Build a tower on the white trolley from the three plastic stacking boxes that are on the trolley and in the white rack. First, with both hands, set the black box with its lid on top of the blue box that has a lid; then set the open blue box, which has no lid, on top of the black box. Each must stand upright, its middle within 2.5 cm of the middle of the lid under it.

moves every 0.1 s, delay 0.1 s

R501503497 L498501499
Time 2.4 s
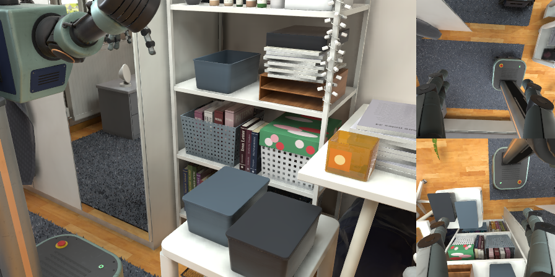C523 R446545527500600500418500558126t500425646i512574647m488574647e459513452 L330570641500600500582500442126t500575645i512426647m488426647e256499618

R501501497e491491496 L498499499
R501494497e492486496 L498493499e500486494
R501486497e492478496 L499486500e500478494
R501480497e485466493 L499479500e502471492
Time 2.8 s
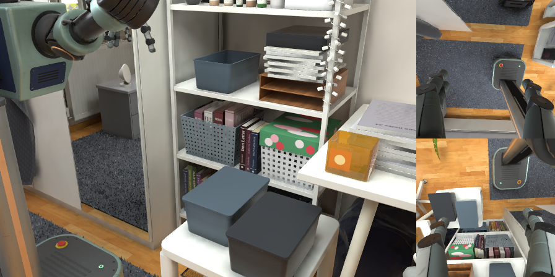C523 R446541527500600500418500558126t500425646i512574647m488574647e459509452 L330566641500600500582500442126t500575645i512426647m488426647e256495617

R501476497e474456490 L498475499e503465489
R500477497e477459492 L498476499e502467489
R500480497e487469495 L498479499e501472493
R501483497e493474497 L499481500e500475495
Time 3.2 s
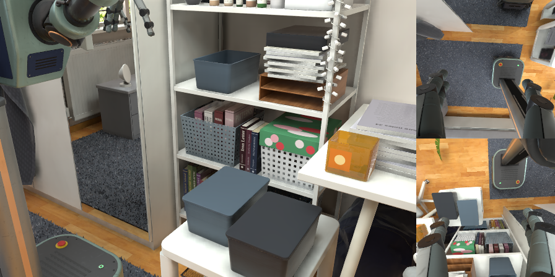C523 R446530527500600500418500558126t500425646i512574647m488574647e454495450 L330555641500600500582500442126t500575645i512426647m488426647e257483616

R502484498e493475497 L499482500e500475495
R501483498e492474497 L499482500e500475495
R500486497e504484500 L498486499e499479499
R500494496e508494502 L498493499e498487499
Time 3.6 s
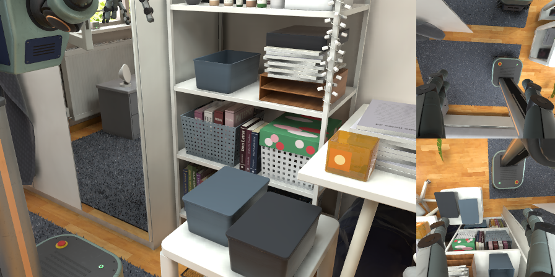C523 R446523527500600500418500558126t500425646i512574647m488574647e455489451 L330548641500600500582500442126t500575645i512426647m488426647e256477616

Re500496499
R502503497
hold
hold
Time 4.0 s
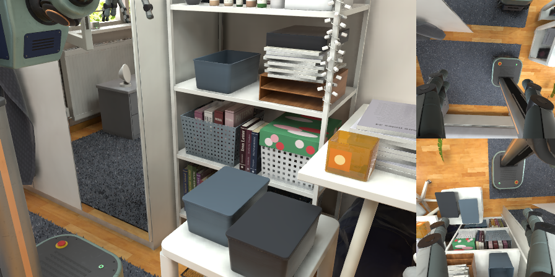C523 R446522527500600500418500558126t500425646i512574647m488574647e459489452 L331547641500600500582500442126t500575645i512426647m488426647e256475618

hold
hold
L499503500499501499500
L501506500499502498500
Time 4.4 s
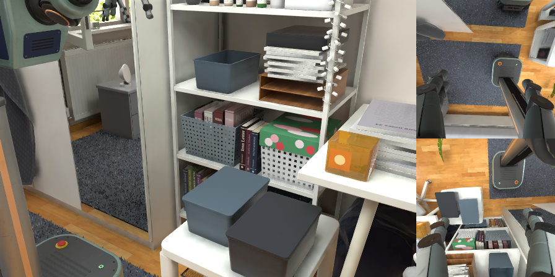C523 R446522527500600500418500558126t500425646i512574647m488574647e459489452 L330547641500600500582500442126t500575645i512426647m488426647e256475617

L501508501498502497500
L502510501497503497500
L503512502496504496500
L504514502496504496500
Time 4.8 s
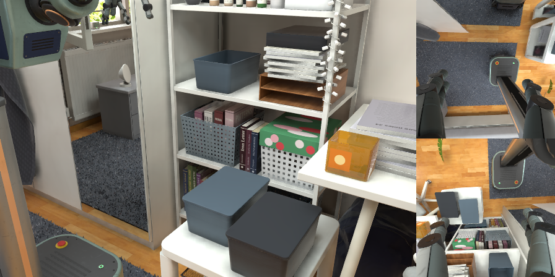C523 R446522527500600500418500558126t500425646i512574647m488574647e459489452 L332551641505600495578493438126t500575645i512426647m488426647e254485623

L505516502496505495500
L506519501495505494500
L507521501494505493500
L507523500494504493500
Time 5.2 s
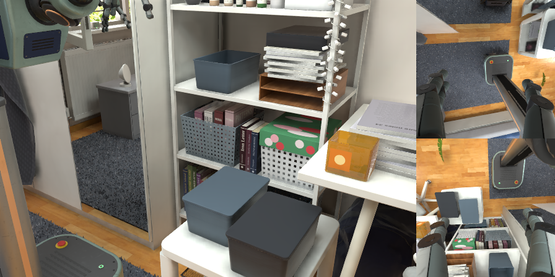C523 R446522527500600500418500558126t500425646i512574647m488574647e459489452 L336558642513598486573481434126t500575645i512426647m488426647e252500628

L508524498494504493500
L509524497494504493500e500538505
L509525496494503493500e502543503
L509526495493503493500e503545500
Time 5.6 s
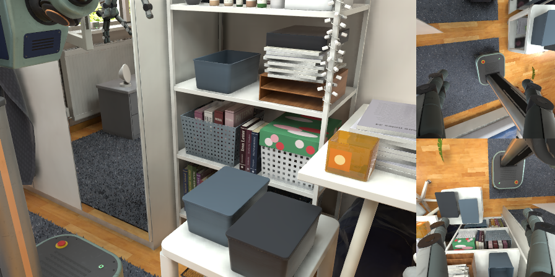C523 R446522527500600500418500558126t500425646i512574647m488574647e458489452 L340568641522594475566467433126t500575645i512426647m488426647e252520631

L510527493493503493500e504544497
L510526492494502493500
L511525491494502493500
L511524490494501494500
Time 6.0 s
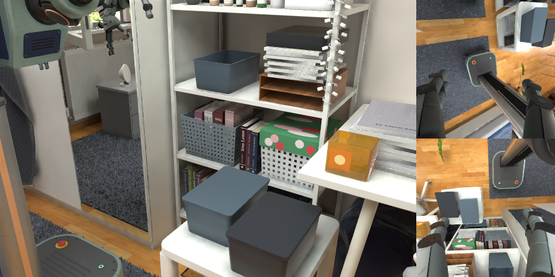C523 R446522527500600500418500558126t500425646i512574647m488574647e459489452 L344578638530589465560455434126t500575645i512426647m488426647e253535629

L510522490494501495500
L509521490495501495500
L508519490495500495500
L507516491496500496500
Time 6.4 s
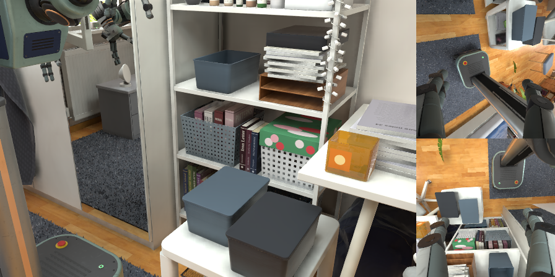C523 R446522527500600500418500558126t500425646i512574647m488574647e459489452 L349588633537582456555443439126t500575645i512426647m488426647e258555622

L506513492497500497500
L506510493498500498500
L504507495498500499500
L502504497
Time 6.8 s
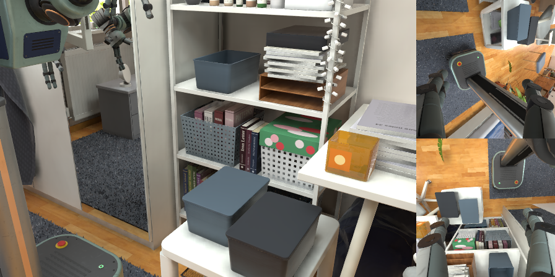C523 R446522527500600500418500558126t500425646i512574647m488574647e459489452 L351592630539579453553439441126t500575645i512426647m488426647e260563618

hold
hold
L500501500
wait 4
L500502499
hold
hold
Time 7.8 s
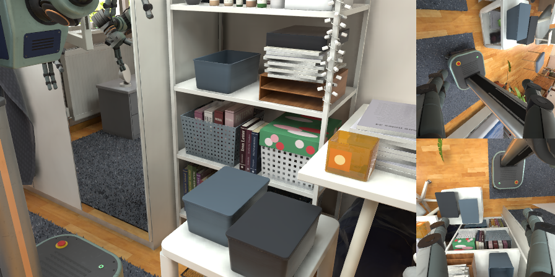C523 R446522527500600500418500558126t500425646i512574647m488574647e459489452 L351592630539579453553439442126t500575645i512426647m488426647e261563618

hold
R501504505502497504500t500508500i500492500m500492500
R502505514504495508500t500512500i500488500m500488500
R504506520504494510500t500511500i500489500m500489500
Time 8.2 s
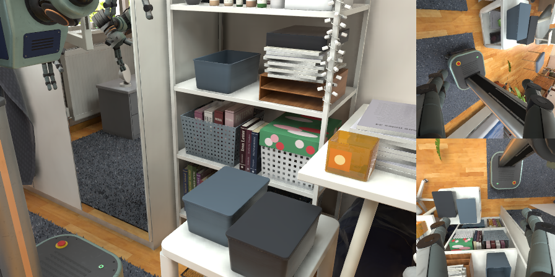C523 R446522530494600503416494554117t500432646i512566647m488566647e462490454 L351592629539579453553439441126t500575645i512426647m488426647e261563618

R504507523505493511500t500509499i500490499m500490499
R504508524506493511500t500507500i500489500m500489500 L500501500500500499500
R506509527508494512500t500506500i500489500m500489500
R509512528509495511500t500506500i500488500m500488500
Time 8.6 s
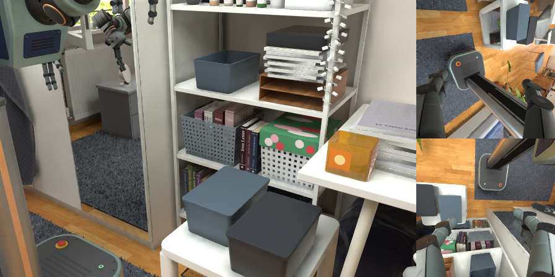C523 R448524543477597510414474544094t500442646i512553647m488553647e465487459 L351592630540579453553438442126t500575645i512426647m488426647e260563618

R512514530509495511500t500507500i500489500m500489500
R516517532510496510500t500507500i500489500m500489500
R517520531511498508500t500508500i500488500m500488500
R521524531511499507500t500509500i500488500m500488500
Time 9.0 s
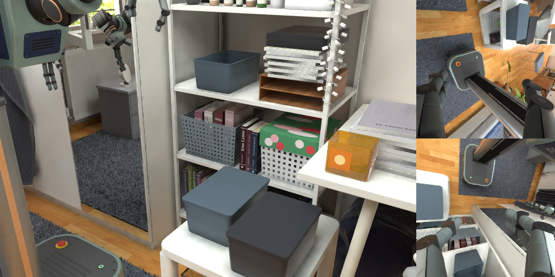C523 R454530556463591521416458535075t500449646i512541647m488541647e469487463 L351592630540579453553438442126t500575645i512426647m488426647e260562618

R525528529511500506500t500509500i500488500m500488500
R527533527511501504500t500509500i500488500m500488500
R529537524510502502500t500510500i500488500m500488500
R532541521509503499500t500512500i500494500m500494500
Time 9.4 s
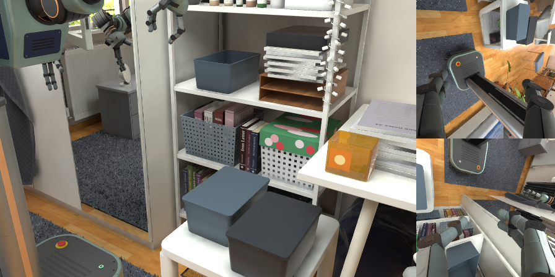C523 R467545570456582536421445527047t500462646i512525647m488525647e476492471 L351592630540579453553438442126t500575645i512426647m488426647e260562618

R534544517508503497500t500512500i500494500m500494500
R535548511507503496500t500513500
R535549506506504494500t500504499i500495499m500495499
R535551501505504493500t500513495i500488496m500488496
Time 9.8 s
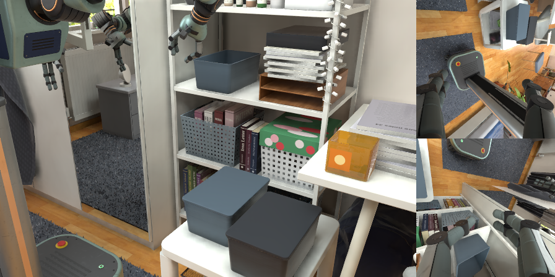C523 R481562575461580545419447524029t500475646i512520647m488520647e479493476 L351592630540579453553438442126t500575645i512426647m488426647e260562618

R533550496503503492500t500504499i500498499m500498499
R531550491501503491500t500511497i500494498m500494498
R529547488500502490500t500498502i500506502m500506502
R527545486499501490500
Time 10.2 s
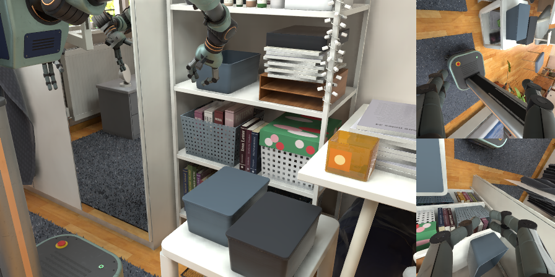C523 R495584572472582550414455526013t500483643i512514645m488514645e482499479 L351592630540579453553438442126t500575645i512426647m488426647e260562618

R525541484499501491500
R522537483498501491500
R518532484498501492500
R510519491
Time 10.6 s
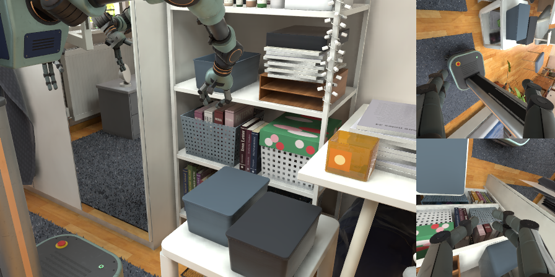C523 R506602562485587548409469528023t500479645i512519647m488519647e484504480 L351592630540579453553438442126t500575645i512426647m488426647e260562618

R504508499499500498500
hold
hold
hold
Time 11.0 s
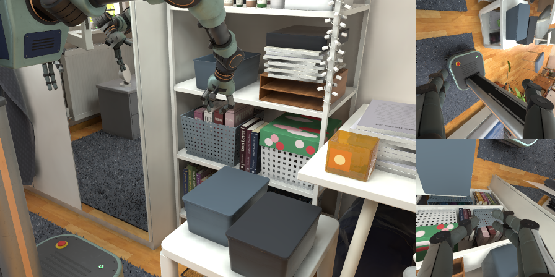C523 R507604562487587547409471529023t500479645i512519647m488519647e484504482 L351592630540579453553438442126t500575645i512426647m488426647e260562618

hold
hold
R500502502501499500500
R501503504503499499500
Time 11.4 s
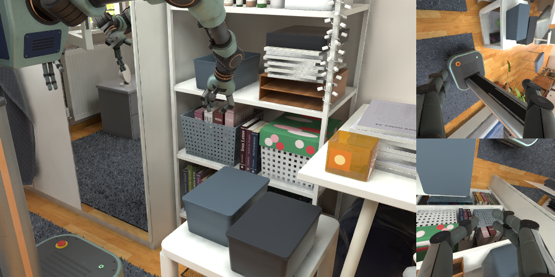C523 R507604562487587547409471528023t500479645i512519647m488519647e484504482 L351592630540579453553438442126t500575645i512426647m488426647e260562618

R501504505504499498500
R501505506506499497500
R502506508507498496500
R504506509508498494500
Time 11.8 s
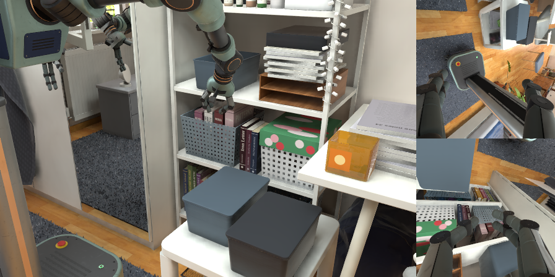C523 R507605564489584554407473524023t500479645i512519647m488519647e484506480 L351592630540579453553438442126t500575645i512426647m488426647e260562618

R505507509509499492500
R506508508510499491500
R508509507510500489500
R511510505508501488500
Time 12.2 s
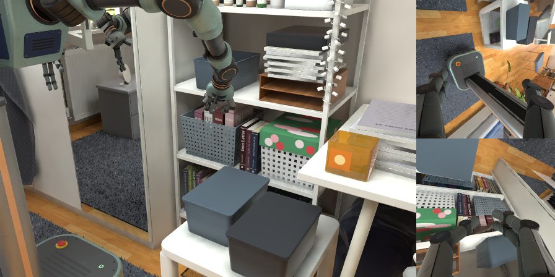C523 R510607566500577564403483520023t500479645i512519647m488519647e483511476 L351592630540579453553438442126t500575645i512426647m488426647e260562618

R513512502507501486500
R515513499506502485500e497511492
R516515494504504483500
R517517488500505482500
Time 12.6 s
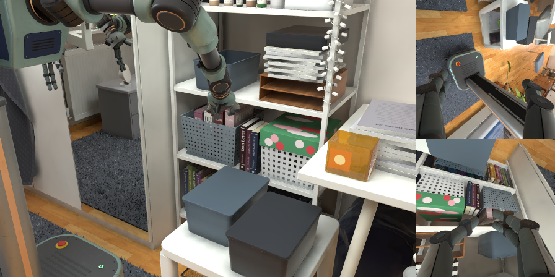C523 R515609565516570570402501522023t500479645i512519647m488519647e481516472 L351592630540579453553438442126t500575645i512426647m488426647e260562618

R517519484497505482500e496508493
R517522478494506482500e495510492 L500502500
R515525472490507483500e494511491
R513525467487507484500e494509492
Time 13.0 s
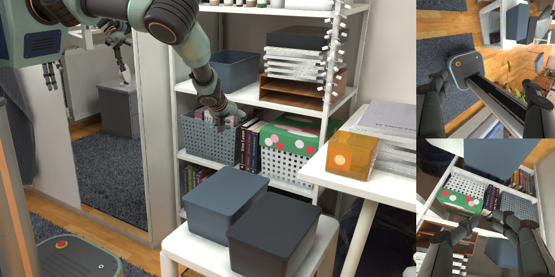C523 R522616555540567562408528528023t500479645i512519647m488519647e478522467 L351593630540579453553438442126t500575645i512426647m488426647e260563618

R510526462484507486500e494508492
R508528457481508488500e494508492
R505529452479508491500e493508492
R501529448477510495500e493508492
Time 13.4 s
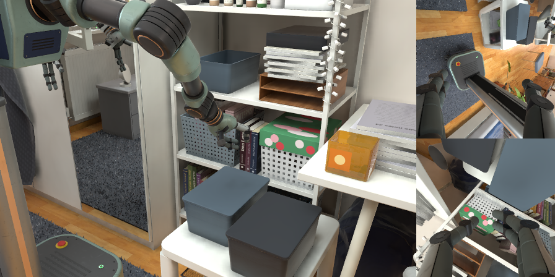C523 R526627532560572535420553527023t500479645i512519647m488519647e472530460 L351593630540579453553438442126t500575645i512426647m488426647e260563618

R498529444477513499500
R494529446480515504500
R490527451484516509500
R488523462489516511500
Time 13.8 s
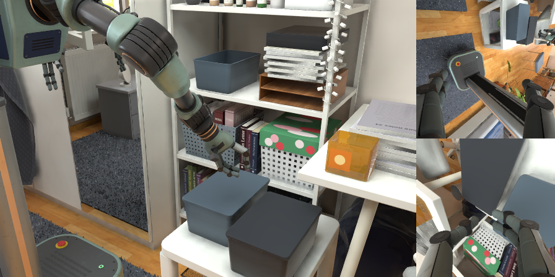C523 R523637509560580503422557526023t500479645i512519647m488519647e466537456 L351593630540579453553438442126t500575645i512426647m488426647e260563618

R488520473494516511500
R487519480497516510500
R488516486499514510500
R488514490500512509500
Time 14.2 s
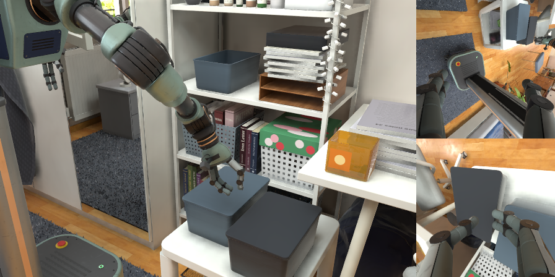C523 R515646497542589483421544543023t500479645i512519647m488519647e461544454 L351593630540579453553438442126t500575645i512426647m488426647e261563618

R490512494500510508500
R491511497501509507500
R493508499501507505500
R495506500501504503500
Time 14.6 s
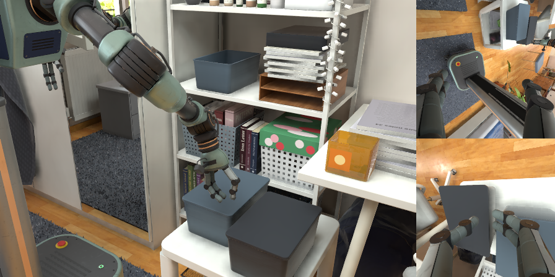C523 R511649495529593480423536554023t500479645i512519647m488519647e459548455 L351593630540579453553438442126t500575645i512426647m488426647e261563618

R497504500501502502500
hold
hold
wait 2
R501503501
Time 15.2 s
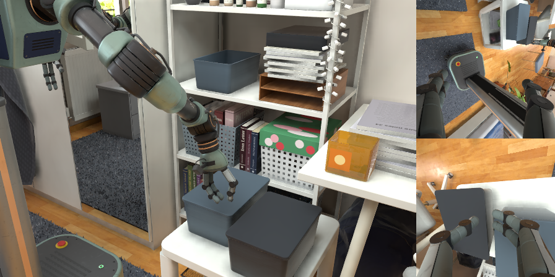C523 R510650495527594480424534555023t500479645i512519647m488519647e460548455 L351593630540579453553438442126t500575645i512426647m488426647e260563618

R502504501
hold
hold
hold
R500515502500500499500
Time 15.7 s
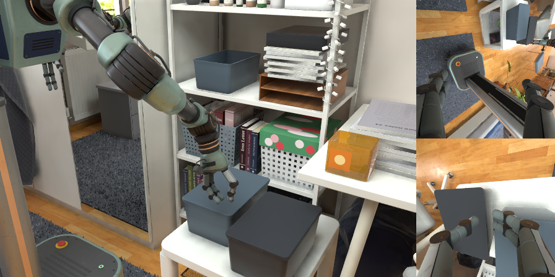C523 R510650495527594480424534555023t500479645i512519647m488519647e459549455 L351593630540579453553438442126t500575645i512426647m488426647e260563618

R499528503
R499537503
R499540503
R500534502
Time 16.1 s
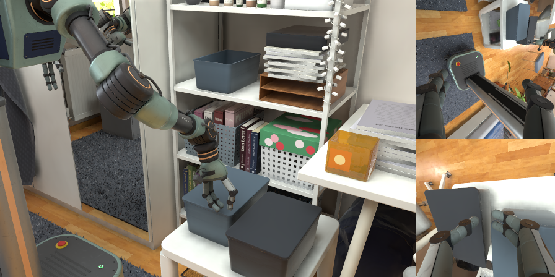C523 R510663496527594480424534555023t500479645i512519647m488519647e447568461 L351593630540579453553438442126t500575645i512426647m488426647e261563618

R502527499
R507515496500500499500
R512507492
R515502490
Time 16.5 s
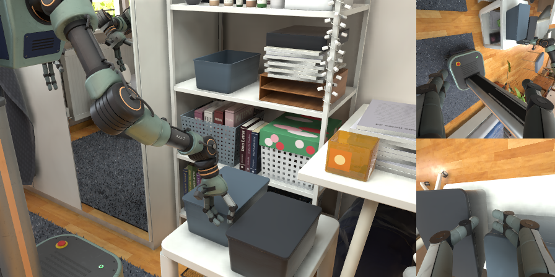C523 R511671495528594480424534555023t500479645i512519647m488519647e445574465 L351593630540579453553438442126t500575645i512426647m488426647e260563618

R515501490
R514502491
R513504491
R509509494499500499500
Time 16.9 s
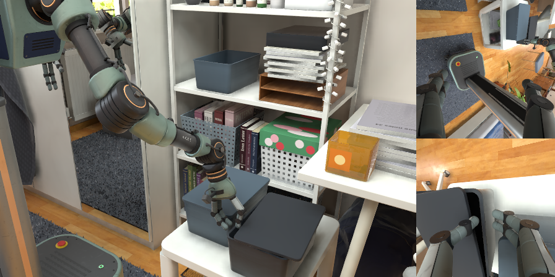C523 R517672491528594480424534555023t500479645i512519647m488519647e448573467 L351593630540579453553438442126t500575645i512426647m488426647e260563618

R504515498499500498500
R499518500499500498500
R498518501499500498500
R498518501499500498500
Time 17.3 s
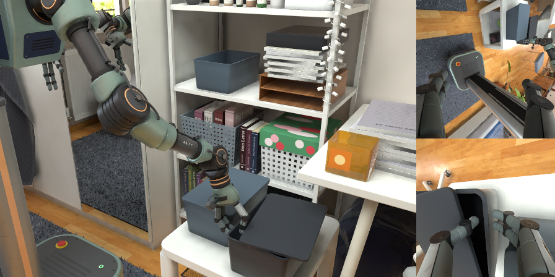C523 R519678490530593478425537554023t500479645i512519647m488519647e446578473 L351593630540579453553438442126t500575645i512426647m488426647e261563618

R499516501499500498500
R500509501499500498500
R500504500
hold
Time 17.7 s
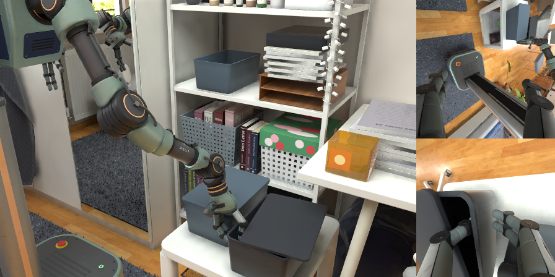C523 R518683490532592477426539554023t500479645i512519647m488519647e445581476 L351593630540579453553438442126t500575645i512426647m488426647e260563618

R500502499
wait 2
R501501499
R501501498
hold
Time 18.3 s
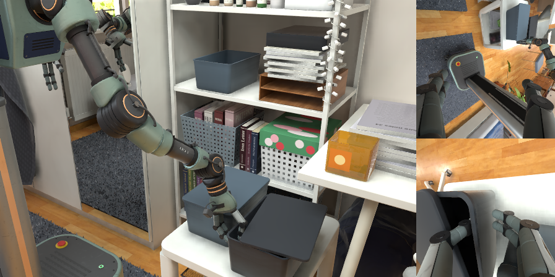C523 R518683490532592477426540554023t500479645i512519647m488519647e445581476 L351593630540579453553438442126t500575645i512426647m488426647e260563618

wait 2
Rt500504500i500495500m500495500
hold
Rt500504500i500495500m500495500
Rt500504500i500495500m500495500
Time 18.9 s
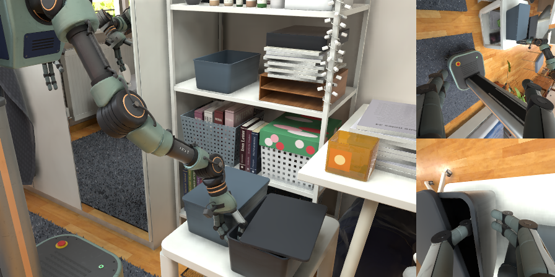C523 R518683490532592477426540554018t500482645i512516647m488516647e445580476 L351593630540579453553438442126t500575645i512426647m488426647e260563618

Rt500504500i500495500m500495500
Rt500504500i500495500m500495500
Rt500504500i500495500m500495500
Rt500504500i500495500m500495500
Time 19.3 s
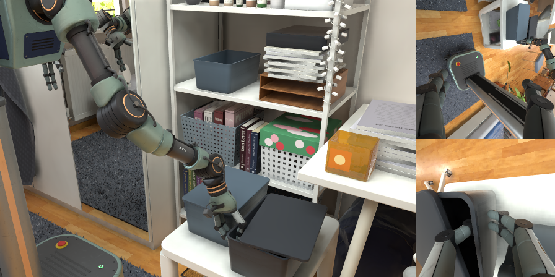C523 R518683490532592477426540554008t500486645i512511647m488511647e445580476 L351593630540579453553438442126t500575645i512426647m488426647e260563618

Rt500504500i500495500m500494500
Rt500506498i500495498m500495498
Rt500518490i500486492m500486492
Rt500529481i500478487m500478486
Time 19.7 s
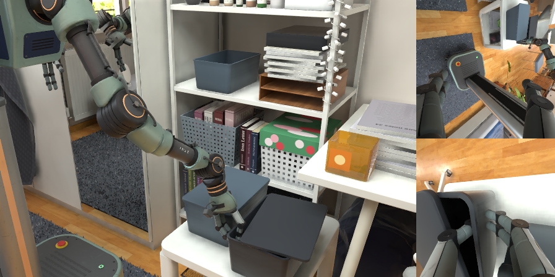C523 R518683490532592477426539554001t500489645i512507646m488507647e445580476 L351593630540579453553438442126t500575645i512426647m488426647e260563618

Rt500531479i500477486m500476485
Ri500477487m500476487
hold
hold
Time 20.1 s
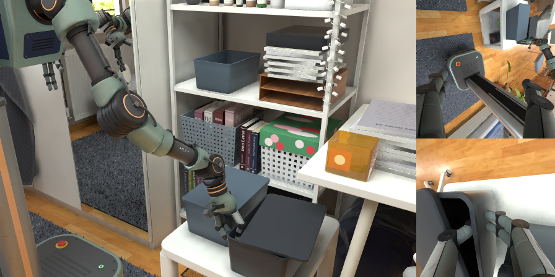C523 R518683490532592477425539554000t500490644i512506646m488506646e445580476 L351593630540579453553438442126t500575645i512426647m488426647e260563618

hold
hold
hold
R501500500
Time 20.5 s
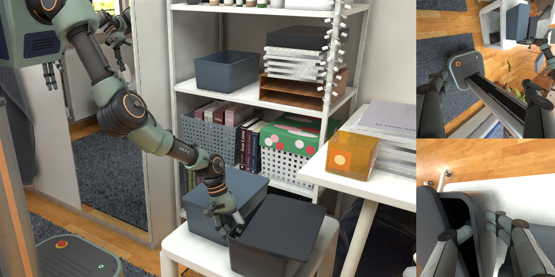C523 R518683490532592477425539554000t500490644i512506646m488506646e445580476 L351593630540579453553438442126t500575645i512426647m488426647e260563618

hold
hold
hold
R495501491
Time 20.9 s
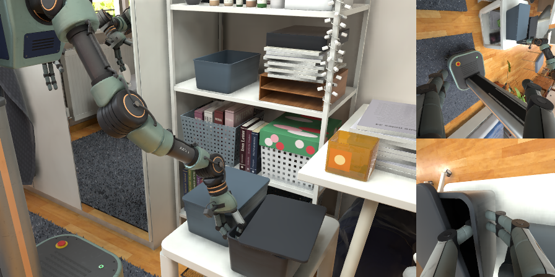C523 R518682490532592477425539554000t500490644i512506646m488506646e445580476 L351593630540579453553438442126t500575645i512426647m488426647e260563618

R489501482
R486502477
R485502476
R485501474
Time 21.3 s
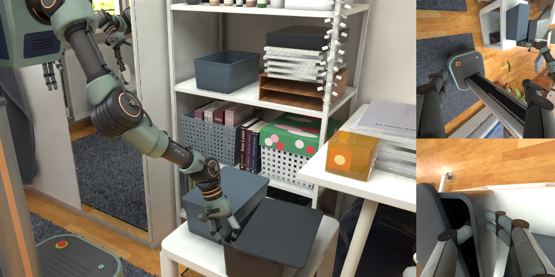C523 R512683481532592477425539554000t500490644i512506646m488506646e442577468 L351593630540579453553438442126t500575645i512426647m488426647e260563618

R485501475
R486501478
R489501481
R494501489
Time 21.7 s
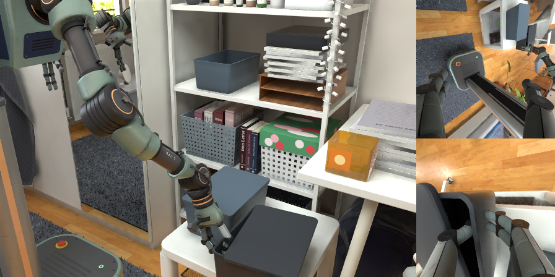C523 R506683473532592477425539554000t500490644i512506646m488506646e440574462 L351593630540579453553438442126t500575645i512426647m488426647e261563618

hold
R501501499
hold
Rt500524486i500483491m500482491
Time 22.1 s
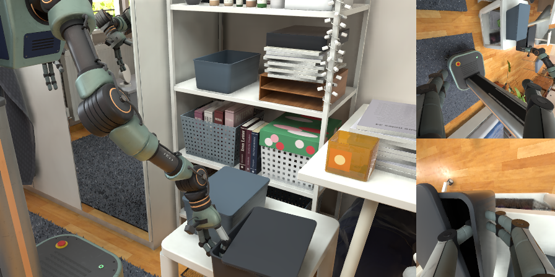C523 R505683471532592477425539554000t500490644i512506646m488506646e439572460 L351593630540579453553438442126t500575645i512426647m488426647e261563618

R501501499t500509496i500494497m500493497
R502501499500499500500t500499500i500501500m500501500
Rt500498500i500502500m500502500
R502501501t500497500i500503500m500503500
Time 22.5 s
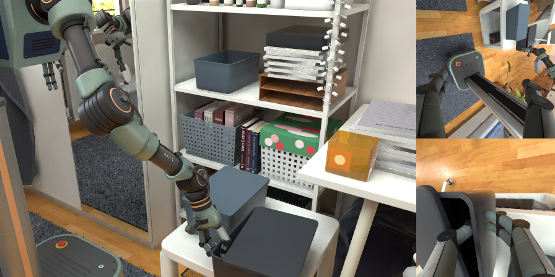C523 R506682471532592478425539553004t500488645i512508646m488508646e440572460 L351593630540579453553438442126t500575645i512426647m488426647e261563618

R506501508t500497500i500503500m500504500
R511501516t500494500i500507500m500507500
R515502521t500496500
R516502522
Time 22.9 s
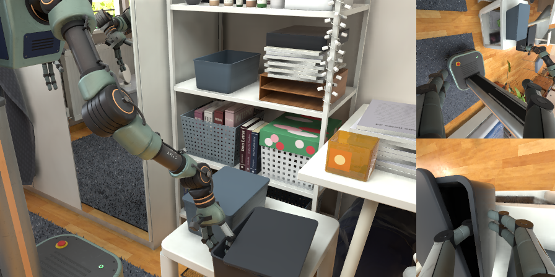C523 R510682477532592478425539553014t500483645i512514646m488514646e441575464 L351593630540579453553438442126t500575645i512426647m488426647e260563618

R516501522
R515501522
R514502521
R513501518
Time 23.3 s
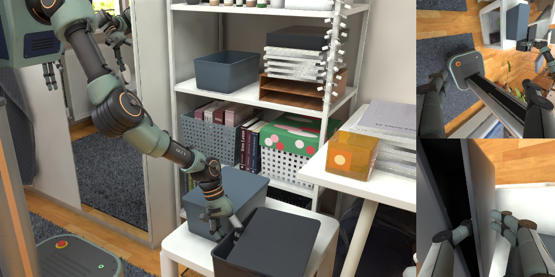C523 R516682485532592478425539553016t500483645i512516646m488516646e444578471 L351593630540579453553438442126t500575645i512426647m488426647e261563618

R508501511
hold
hold
R501502499500500499500
